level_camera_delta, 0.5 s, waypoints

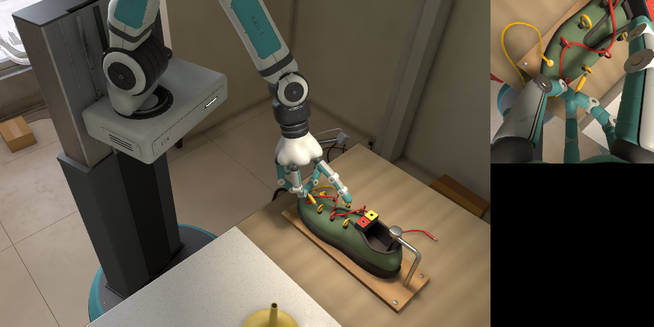R 139 723 668, 20 94 -28, -81 0 -58, 0, tips 0 -8 135, 102 -33 138, 6 5 136, -5 4 136, -102 -33 138. Base. Camera 825, 0 69 73, 100 0 0

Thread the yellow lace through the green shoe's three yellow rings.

R512509489500500500501t500506496i500500500m495497496r505497497l496499496 B500500500
